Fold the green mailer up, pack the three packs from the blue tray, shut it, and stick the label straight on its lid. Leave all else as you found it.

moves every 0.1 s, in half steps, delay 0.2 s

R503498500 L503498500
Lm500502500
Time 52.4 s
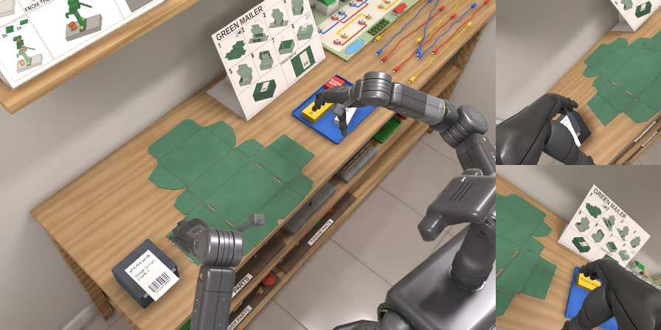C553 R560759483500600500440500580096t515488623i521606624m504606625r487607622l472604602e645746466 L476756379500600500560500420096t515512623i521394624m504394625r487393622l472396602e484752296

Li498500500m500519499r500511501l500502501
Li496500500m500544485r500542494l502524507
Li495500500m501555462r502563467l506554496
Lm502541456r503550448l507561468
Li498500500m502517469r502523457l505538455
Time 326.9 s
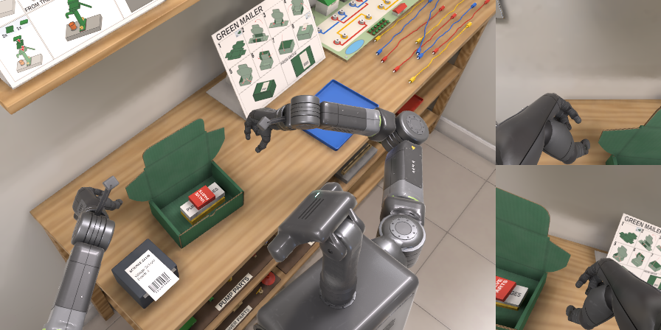C553 R506758465470594485449497586018t515523624i515569625m507543573r490540566l478539559e606745457 L418756414532576556587500451018t515476624i515430625m506457574r490460566l479461560e419729296

R465496549483516529500t500500501i499502500m500500501r500500501l500500501
R453498543484516531500
R449500539484516531500
R460500530486514524500
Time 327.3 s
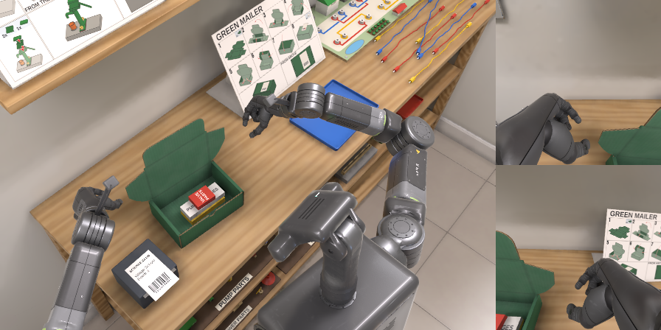C553 R500757475450584479459499591017t515524625i515569625m506543574r490540566l479539559e607748457 L417756414532576556587500451018t515476624i515430625m506457574r490460566l479461560e419729296

R481498515493508513500
R497496503
hold
R502498499
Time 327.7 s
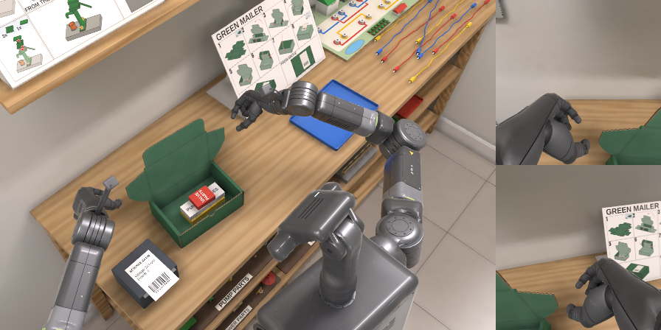C553 R494757479440577477465501594017t515524625i515569625m507543574r490540566l478539559e605751457 L417756414532576556587500451018t515476624i515430625m506457574r490460566l479461560e419729296

R499500496 L503500500
R488506489 L512506508
R477510478t500502499i500498500 L523512515t501498500i500502500
R469514471t500506499i500497500 L532516523t501495499i501505499e498494530
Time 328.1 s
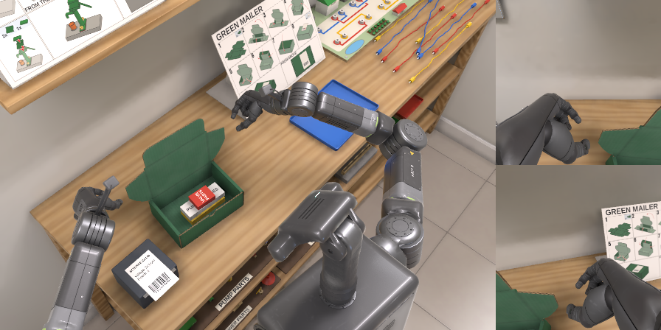C553 R493757478440577477465500594017t515524625i515569625m507543574r490540566l478539559e604751457 L419757415532576556587500451018t515476624i515430625m506457574r490460566l479461560e419729296

R465514469t500503500i500499500 L534514526t500499500i500501500
R466514471t500503500i500497500e471504506 L534512529t500497500i500503500
R469512471t501511497i502488497m500500498r500500498l501500498 L531512526t501486497i501513497m500500498r500500498l500500498
R481506480t500502500i500498500m499500500r499500500l501500500 L522508518t500501500i499500500m500500501r500500501l501500500
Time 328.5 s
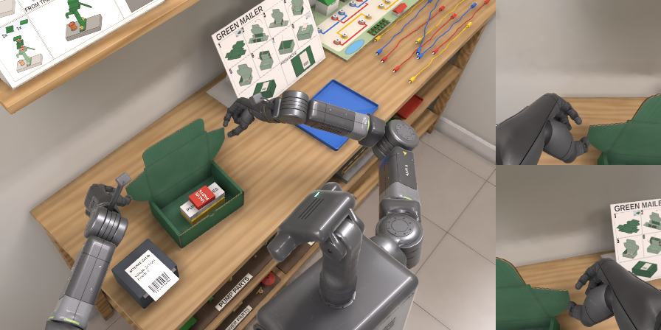C553 R486761473440577477465500594011t515528624i515566625m507543574r490540566l478539559e599753458 L425760420532576556587500451013t515473624i516434625m506457574r490460566l479461560e419729302

Rt501508498i501493498m500500499r500500499l500500499 Lt501491498i501509498m500500499r500500499l500500499
Rt499494502i499505502m500500502r500500501l500500501 Lt499506502i499494502m500500501r500500501l500500501
Rt499498501i499502501 Lt499503501i499498501
Rt499500501i499500501 Lt499500501i499500501
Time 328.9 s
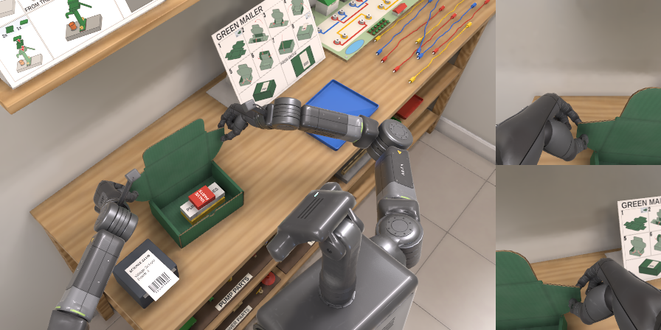C553 R484761471440577477465500594002t516534623i516561624m506543573r490540565l479539559e596753459 L427761422532576556587500451003t516466623i516440624m506457573r490460565l479461559e419729305

Rt500504500i500496500 L502498499
Rt500505500 Lt500496500i500504500
Rt500504500i500496500 Lt500496500i500504500
Rt500504500i501496500 Li501504500
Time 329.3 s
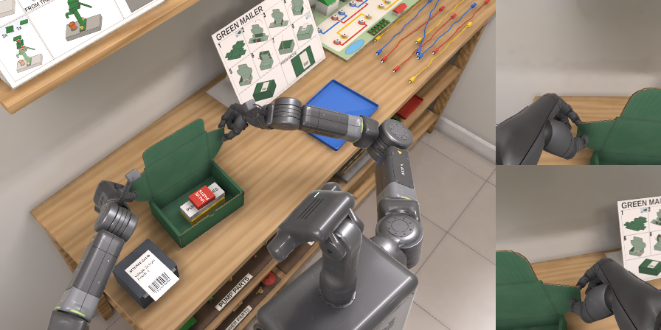C553 R484761471440577477465500594002t515535624i516560625m507543575r490540566l479539559e596753459 L427761422532576556587500451004t515467624i516440625m506457574r490460566l478461560e419729305

Rt500504500i501496500 Lt500497500i501505500
Rt500504500i501496500 Lt500497500i501504500
Rt500504500i500496500 Lt500497500i500504500
Rt500499500i500495500 Lt500497501i500504500
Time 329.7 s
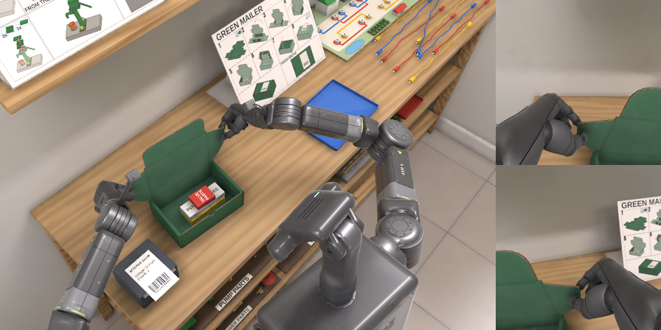C553 R484761471440577477465500594000t515539624i517556626m506543575r490540566l479539559e596753459 L427761422532576556587500451000t515463624i517445626m506457574r490460566l478461560e419729305

Rt501507497i501493497m500500499 Lt500501500i500501500
Rt502520492i503481491m500500497r500500498l500500498 Lt501488495i502513494m500500499r500500499l501500499
R500498497t504532484i506472483r500500497l501500497 Lt503475488i505525486m500500497r500500497l501500497
Rt505533483i503470482m500500497 Lt505466482i507531480
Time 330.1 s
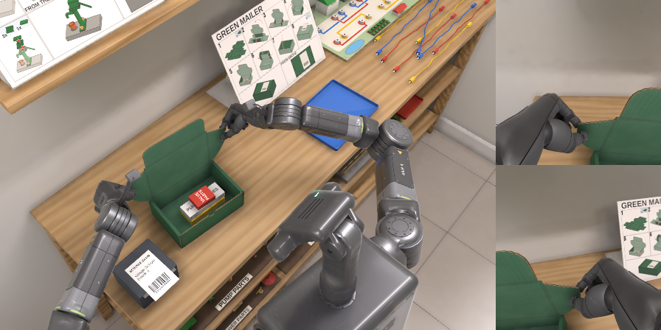C553 R484761471440577477465500594000t515540624i520553625m506543573r490540566l479539559e596753459 L427761422532576556587500451000t515463624i516448626m506457574r490460566l479461559e419729305

Rm500500497r500500497l501501497 Lt505468483i506529482m500500497r500500497l501500497
Rt508531483m500500497r500500497 Lt505469484m500500497r500500497l501500498
Rm500500497l500500498 Lm500500497l500500498
Rt510532483m500500497r500500497l500500498 Li506530482m500500497r500500497l500500498
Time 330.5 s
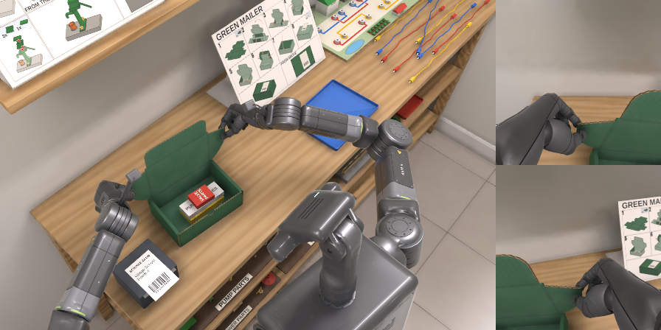C553 R484761470440576477465500594000t512542623i517552625m507543569r490540561l479540555e596753459 L427761422532576556587500451000t515460623i517449625m506457569r490460561l479461555e419729305

hold
Ri506471483m500500497r500501497l500501498 Lm500500497r500499497l500499498
hold
Lm500500497l500499498
R506500501t511532483m500501498r500501499l500501499 L501498494m500499498r499499498
R511502491 L509500485
R520506481 L517504476
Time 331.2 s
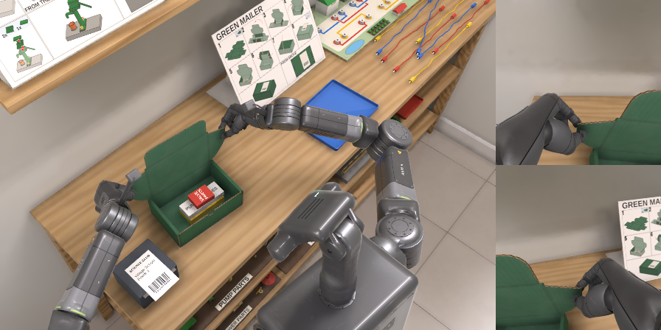C553 R484761470440576477465500594000t512542623i517552625m507544564r490541557l478541552e596753459 L427761422532576556587500451000t514460623i517449625m506456564r490459557l479460552e419729305

R527510470t511532483m500501499r499501499 L527506470t506469484m500499499r500498499l500499499
R528512465 L532508469
R521514462 L535510474
R515512462 L538508480
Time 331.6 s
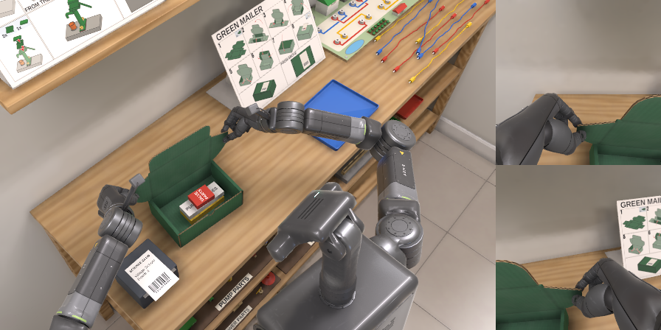C553 R487762466439576478465500594000t512542623i517552625m507545563r490542557l478541551e600754458 L431762418531576556587500451000t514460623i517449625m506455563r490458556l478459551e419730301

R507510458t512532482i506472483r500501499 L540506488e501494502
R500506456 L543502496
R492506452 L548502502
R489506455t510525488i505477489 L546502506t505476489i505523488
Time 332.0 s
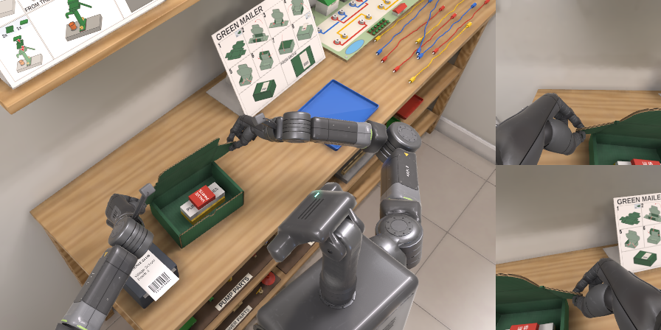C553 R490763461439577479467500594000t512542623i517553625m507545563r490542556l478542551e602754457 L436763414530577557588500452000t513460623i517449625m506455563r490457556l478459551e419730299

Rt500509497i502491497 L532500505t499490497i502508497
R493504482t493499500i500499500 L518498503t495499499i500500499
R496502488t493499499i500499499 L508496501t494500499i500500499
R498500491t495502499i500498499 Lt495498499i500501500
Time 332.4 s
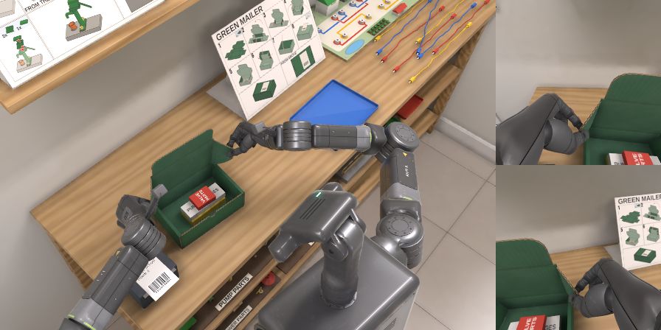C553 R490763456439577480467499594000t518540624i516555625m507545563r490543556l478542551e600754458 L441763414530577557588501452000t519462624i517447625m506455563r490457556l478459551e419729301

R498500488t497502499i500498499 L508496501t497498499i500501500
R497500484t498499499i500500499 L517496502t498502499i500499499
R497500477t499492499i499507499m500498503r500498504l500499502 L524496501t499508499i499492499m500501505r500502504l500501504
R497500477t500496499i500502499m500498504 L524498501500502500500t499504500i499496499m500500504r500501504l500501503
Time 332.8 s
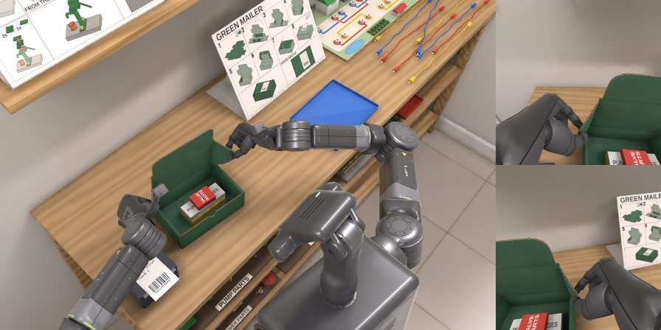C553 R490763455440577478466500594000t513537624i516558625m507545563r490543556l478542551e600754458 L442763414531577556587500451000t515464624i516444626m506455563r490457556l478459551e419729301

R495500478500496500500t501492500i499507500m500498505r500499503l501498505 L521498501500504500500t500507501i499491500m500503505r500501503l501502506
R495502478500494500500t502495501i500506500m500500506r500499506l500499503 L521498501500508500500t501505501i499492500m500502504r500501505l500500503
R495502478500492500500t502492501i500510500l500500503 L523498502500508500500t501506501i499489500m500501504l500500503
R495502478500490500500t501496501m500499503l500500503 L521500504500508500500t501503500i500493500m500500503r500501505l500500502
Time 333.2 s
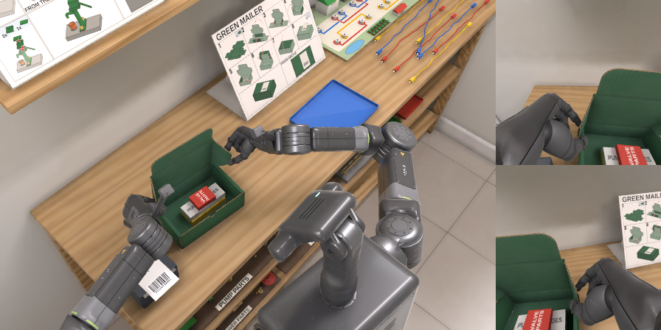C553 R489763451440577477465500594009t513530624i515565625m507543567r490541560l478540555e598755458 L446763414532577556587500450011t514471624i515435625m506457568r490458560l478460555e419729303

R496502480500490500500t501494500i500509500m500500502r500500502l501500502 L520502502500510500500t501505500i501492500m500500502r500500502
R495502481500488500500m499501503l501500502 L520502502500512500500m500500502r500500502l501500501
R495502481500488500500t501494500i501506500r500500501 L518502503500512500500t500506500i501495500m500499503l501500501
R495502484498490501500t500496500l500500501 L518500503500510500500
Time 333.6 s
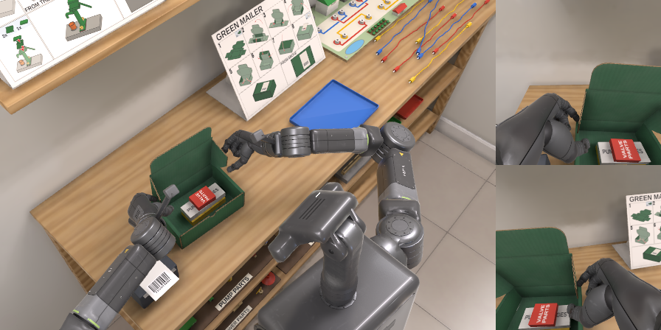C553 R488763448441577474460499591022t515523624i514577625m507543572r490540565l478540558e598755458 L449763414535577554584500445022t515477624i514423625m507457572r490460565l478460558e419729303

R497502487498494501500m500500501l500499501 Li501500500
R502500496t500497500i501501500 L503498497500504500500t500504500i501499500l500501501
R520490512t500497500i501500501 L485490484i501501500
R535480528t500496500i501500501 L468480470t500504500i501500500e503494453
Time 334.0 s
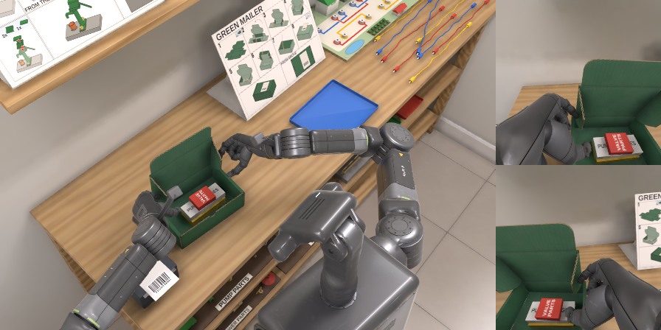C553 R487764445442576471455500589030t515518624i515583625m506544574r490540566l478539560e598756458 L452764414538577552581500441030t515482624i515418625m507456574r490460566l479461559e419730304

R543472534i501499501e552476494 L459472462t500502500i501501501e506492444
R543470534t500497500i501500500 L460470460t500502500
R542472533i500499500 L460472463
R538472531i499498500 L464474468i499501500
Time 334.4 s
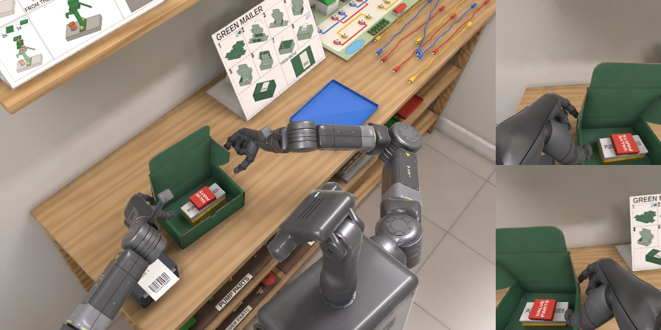C553 R493760450442576471454500589033t515515624i516583626m506544574r490540566l478539560e607752457 L446760409538577552580500440033t515485624i516418625m507456574r490460566l479461560e420729294

R526482520 L478482479i499501500
hold
L499498498
hold
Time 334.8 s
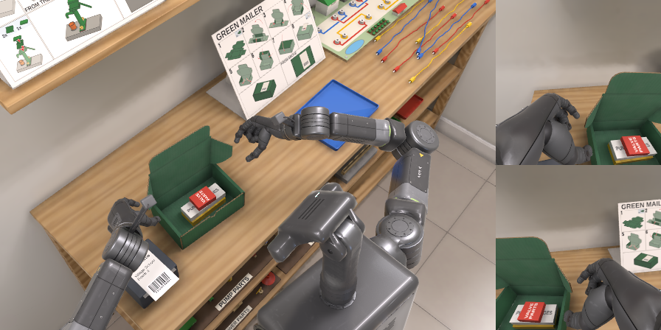C553 R500756455442576471454500589034t515513624i515581626m506544574r490540566l478539560e612750455 L440756404538577552580500440033t515486624i515419626m507456574r490460566l479461560e421729288

hold
hold
hold
R500498497
hold
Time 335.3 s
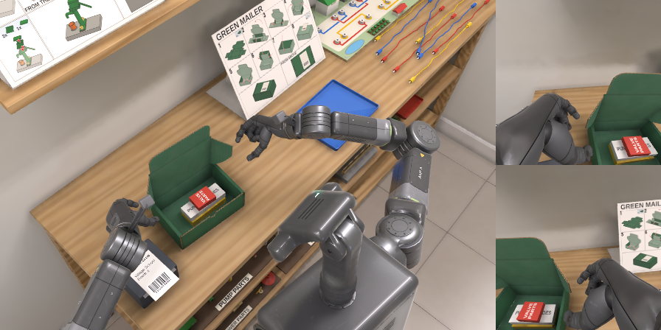C553 R500756455442576471454500589034t515513624i515581626m506544574r490540566l478539560e612750455 L440756404538577551580500440033t515486624i515419626m507456574r490460566l479461560e421729288

hold
hold
R516460510507494499500t500503500i500497500
R528420521513488497500t500505500i500495500
R525384521517486499500i500495500
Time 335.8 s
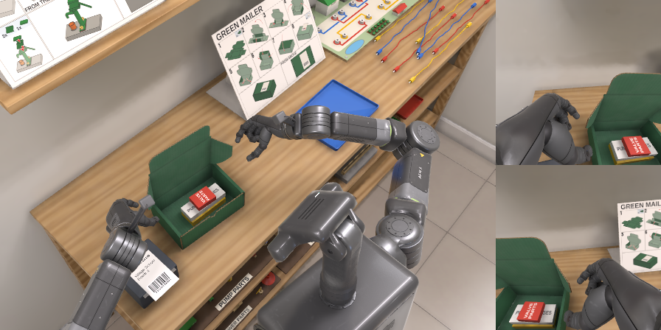C553 R500755456443577471453499588033t515514624i515580626m506544574r490540566l478539560e612750455 L439757404538577551580500440033t515486624i515419626m507456574r490460566l479461560e421729288

R504380505518486500500t500504500i500494500
R466394489518488500500t500504500e434454520
R431416479520488499500t500501500i500498500e405458523 L500498497
R402448471520488499500t501507499i501492498m500500499r500500499l501500499e390468520
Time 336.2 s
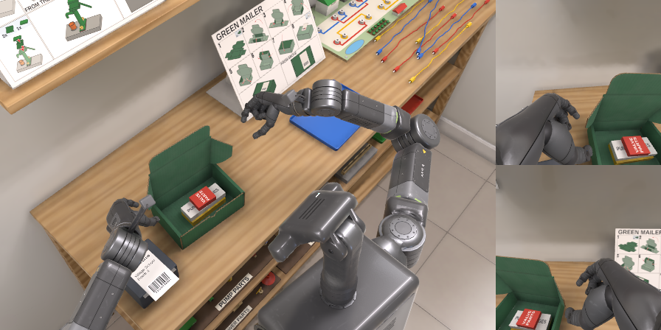C553 R499732458446581476445488582024t515520624i515573626m506544574r490540566l478539560e607742457 L440756404538577551580500440033t515486624i515419626m507456574r490460566l479461560e421729288

R388476467518488500500t500501500i500499500m501500500r500501500l501500500e389480513
R384492465518488500500t500504499i500495499m500500499
R390500466517488502500t499500501i499500501m500500501r500500501
R422514473513492503500t500502500i500498500m499500500
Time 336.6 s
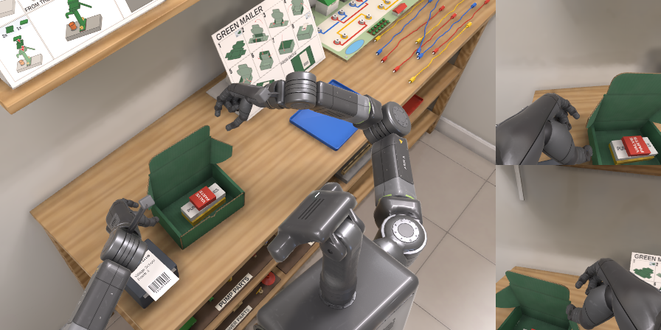C553 R481727453448583481439479576019t515523624i516570625m507544574r490540566l479539559e585736460 L439756404538577551580500440033t515486624i515419626m507456574r490460566l479461560e421729288

R458528483t501509498i501492498m500500498r500500498l500501498
R483538488t500503500i500498500m500500501r500500499l500501500
R490536490t500507499i500493499m501500500l500500499
R492524493t499497501i499502501m500500501r500500501l500500501
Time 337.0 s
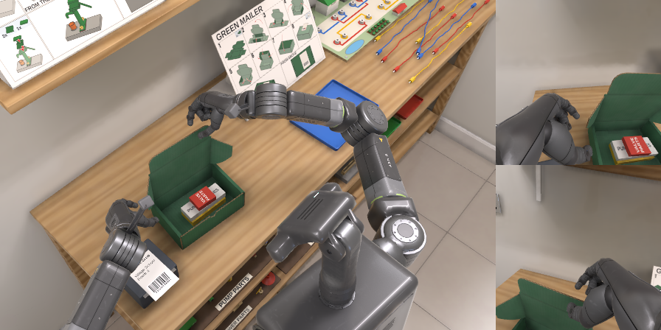C553 R469733449448584484436475573011t516528624i516565625m506543574r490540565l479540559e576738460 L440756404538577551580500440033t515486624i515419626m507456574r490460566l479461560e421729288

Rt500505499i500495499
Rt500497501i500504501l500500501
Rt500500501i500500501
R504498499t500502501i500498501
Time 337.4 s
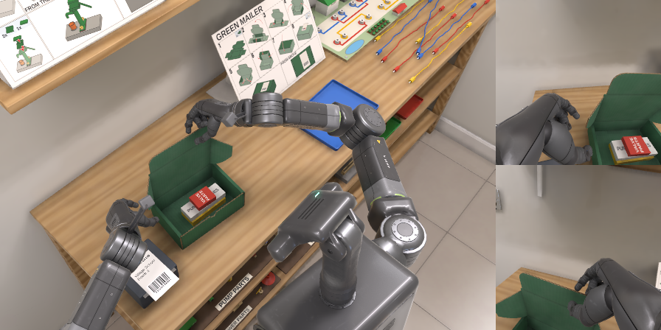C553 R468735448448584484436474573008t515530623i516563625m506543574r490540566l479539559e575740460 L439756404538577552580500440033t515486624i515419626m507456574r490460566l479461560e421729288

Rt500505500i500495500
Rt500506500i500494500
Rt500505500i501494500
Rt500504500i501494500
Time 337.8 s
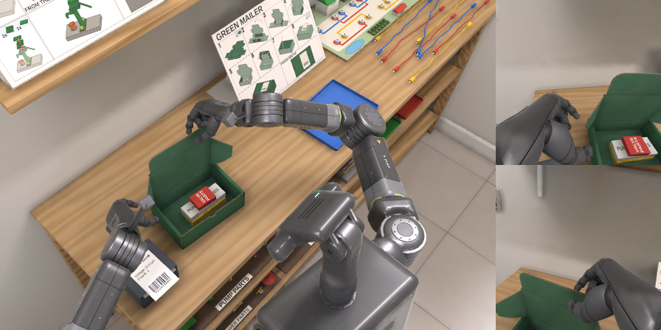C553 R468735448448584484436474573004t515533624i516560626m506543574r490540566l478539560e575740460 L439756404538577552580500440033t515486624i515419626m507456574r490460566l479461560e421729288

Rt500505500i501494500
Rt499505500i500494500
Rt499505500
Rt500501500
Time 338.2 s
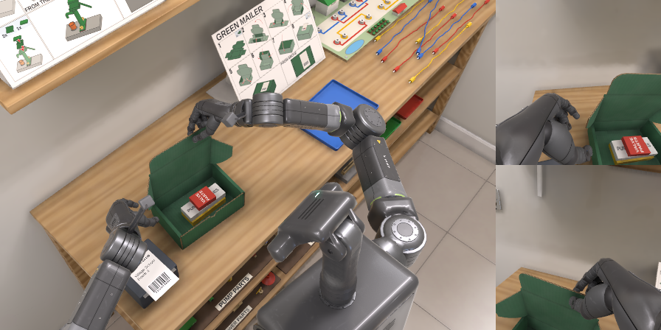C553 R468735448448584484436475573000t515539625i516554626m506543574r490540566l478539560e575740460 L439756404538577551580500440033t515486624i515419626m507456574r490460566l479461560e421729288

Rt502515494i503485494m500500499r500500499l500500499
Rt504528486i506473486m500500497r500500497l501500497
Rt505537479i507466479
Rm500500497r500500497l501501497
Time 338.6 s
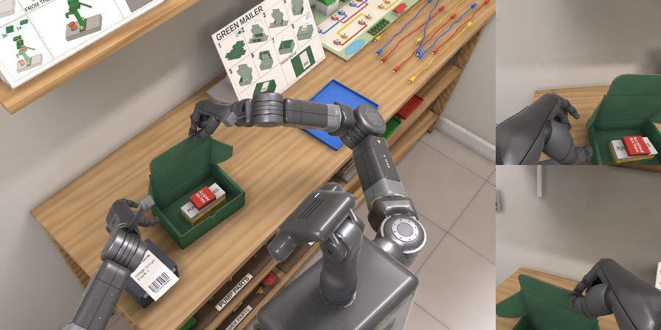C553 R468735448448584484436475573000t516538625i517550625m506543573r490540565l479539558e575740460 L439756404538577551580500440033t515486624i515419626m507456574r490460566l479461560e421729288

Rt504536481i507465480m500500497r500500497l501500498
Rt504535481i507465479m500500497l500500498
Rm500500497r500500497l500500498
R505500496
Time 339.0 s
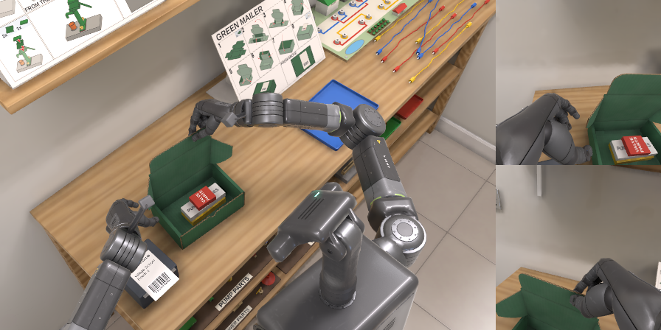C553 R468735448448584484436475573000t515540624i517551626m506543569r490540561l479540555e575740460 L439756404538577551580500440033t515486624i515419626m507456574r490460566l479461560e421729288

R510504490i507465479m500500497r500501497l500501498
R524508473504500502500
R538514459508500507500m500500497r500501498l500501498
R542518453510500510500e535510502
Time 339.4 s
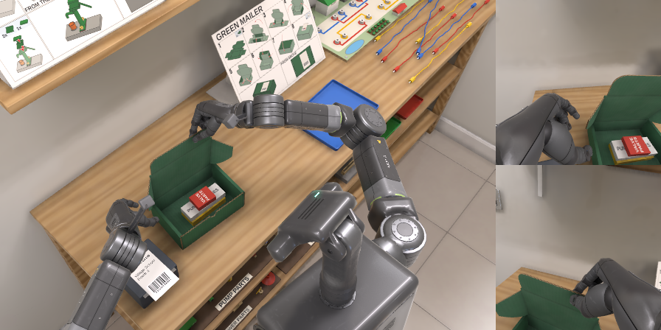C553 R470736445447583485437473573000t515540624i517551626m506543565r490541558l479541553e576740460 L439756404538577552580500440033t515486624i515419626m507456574r490460566l479461560e421729288

R534520462512500511500
R519518479514500511500t505535481m500501499r499501499l500501499
R509518492514500511500
R502520499517500512500
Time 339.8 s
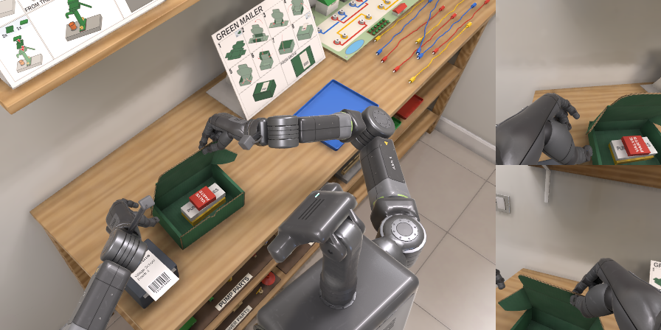C553 R475738439440579493440461570000t515540624i517551626m506544563r490542557l478542551e582743460 L440756404538577552580500440033t515486624i515419626m507456574r490460566l479461560e421729288

R500524503519500513500m500501500r500501499
R500528503519500513500
R498532501519500513500
R498536501517500512500
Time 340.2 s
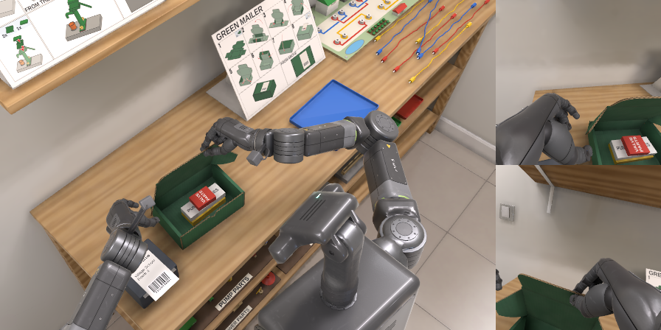C553 R476739439431573503445446564000t516540624i517551626m506545563r490542556l478542551e585747460 L440756403538577552580500440033t515486624i515419626m507456574r490460566l479461560e421729288

R498538504516500510500
R497542505517500512500
R497544505519500513500
R497540505520500515500
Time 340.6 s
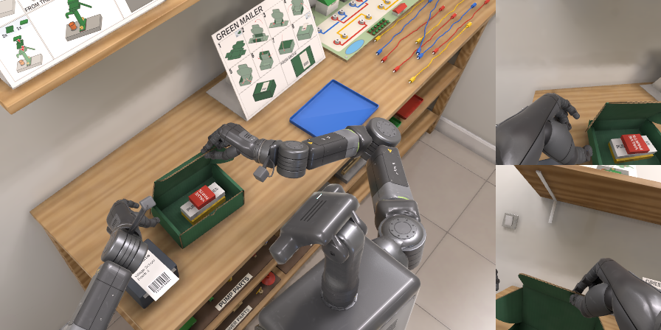C553 R476741439425565510451434557000t516541624i517552626m506545563r490543556l478542551e588754459 L440756403538577552580500440033t515486624i515419626m507456574r490460566l479461560e421729288

R500534503517500515500
R500528503512500508500
Re505510496
hold
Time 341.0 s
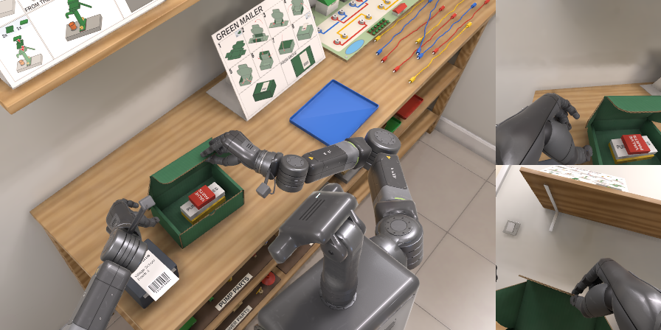C553 R476745439418555517459423548000t515540624i517552626m506545563r490543556l478542551e591762457 L440756404538577552580500440033t515486624i515419626m507456574r490460566l479461560e421729288

hold
hold
R497522505506502501500
R498532504513502510500
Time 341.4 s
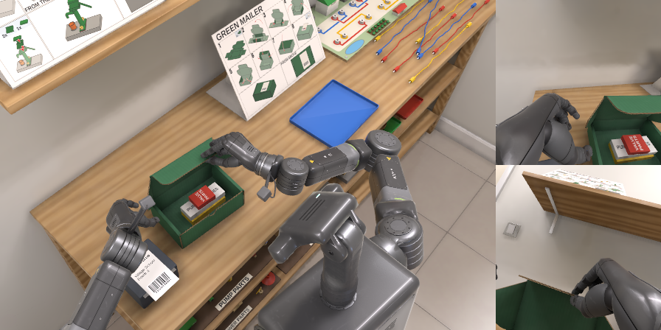C553 R476745439418554518459422547000t515540624i517552626m506545563r490543556l478542551e591762457 L440756404538577552580500440033t515486624i515419626m507456574r490460566l479461560e421729288

R498538504519500513500
R498540504519500513500
R495538507517500512500
R495538507516500510500e512538483
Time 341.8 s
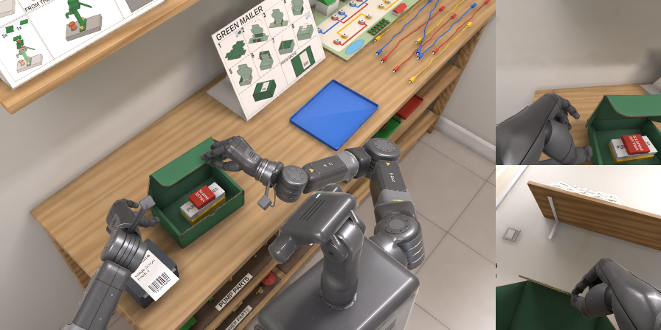C553 R476748439413542524468413538000t514540624i517552626m506545563r490543556l478542551e593770454 L440756404538577552580500440033t515486624i515419626m507456574r490460566l479461560e421729288

R496538508515500509500e512534483
R497536505513500507500t506528487i505471485e510532484
R500530503508500504500t502510497i501489497e508522488
R504522499t500499500i500499500
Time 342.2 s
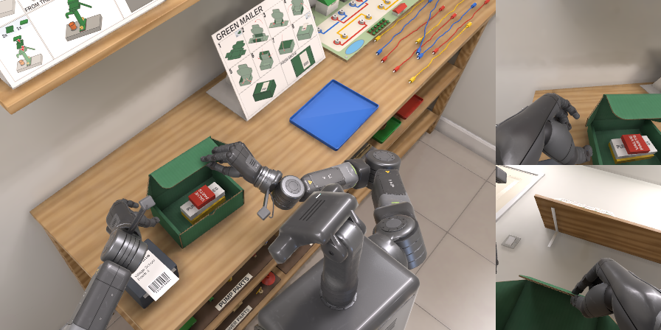C553 R475751439409530528478406527000t514540624i517553626m506545563r490543556l478542551e595778451 L440756404538577552580500440033t515486624i515419626m507456574r490460566l479461560e421729288

R506514495i500500499
R508508494t501502499i501498499
R505508496t501501499
R500514500t501498499i500499499
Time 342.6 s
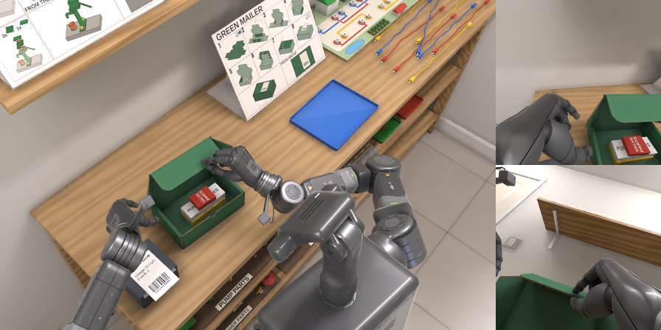C553 R476753438409529529478406526000t513538624i516557627m506545563r490543556l478542551e596779450 L439756404538577551580500440033t515486624i515419626m507456574r490460566l479461560e421729288

R498518504t501491500i499506499m500498503r500500503l501498502
R497520505t501495500i499502498m500498504r500499504l501498503
R497520505t501493501i498505498m500497505r500499503l501497504
R497520505t501497500m500500507r500498505l500499505
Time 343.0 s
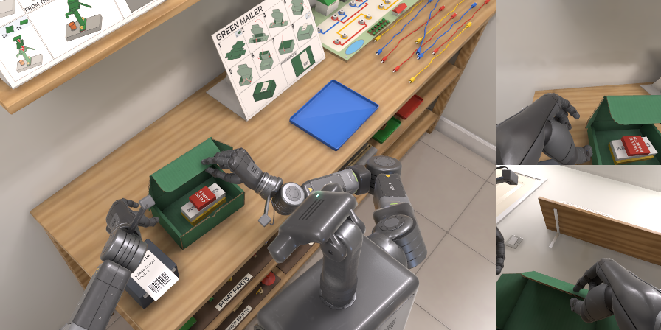C553 R476756438409529529478406526007t514531624i516564626m506543566r490542559l479540553e597780449 L440756404538577552580500440033t515486624i515419626m507456574r490460566l479461560e421729288

R498520507t501492500i499506497r500500504
R498518507499502498500t500494500i499504498r500500504l500499502
R499514506m500500502r500500502l500500502
R504508502t500497500i500499499m500500502r500500502
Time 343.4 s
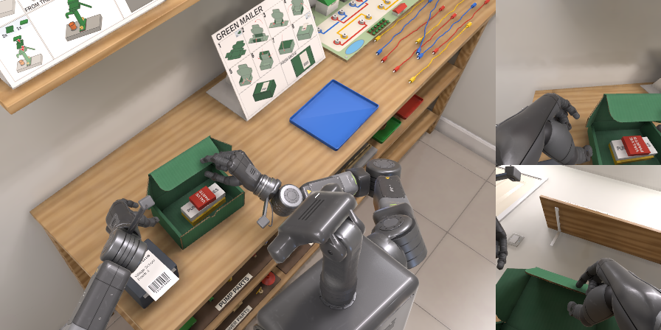C553 R475759439409530529478406526019t515525624i514574624m506543572r490541563l478539557e597782448 L440756404538577552580500440033t515486624i515419626m507456574r490460566l479461560e421729288

R518498491i500497500r500500502
R533488481t500503500i500500501r500499502l501500501e523488502
R543482473t500508499i501495501m500500499r500499500l501500500e528484503
R544482475499500498500t500509499i501494500m500500498r500500498l501500499e528482503
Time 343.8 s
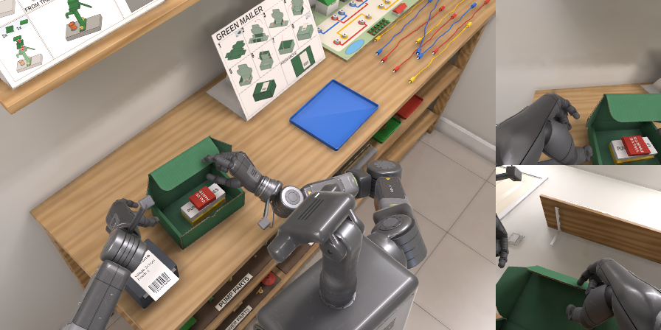C553 R478758437409530529477406526022t515523624i514577624m506543574r490541566l478539559e599781448 L439756404538577551580500440033t515486624i515419626m507456574r490460566l479461560e421729288

R536484487490500490500t500502499i501496500m500500499r500500499
R525486503479502481500t500490500i500502500m500500501l500500501
R511486517473502473500t500484501i500506501r500500501
R505488525472502471500t500486501r500500501
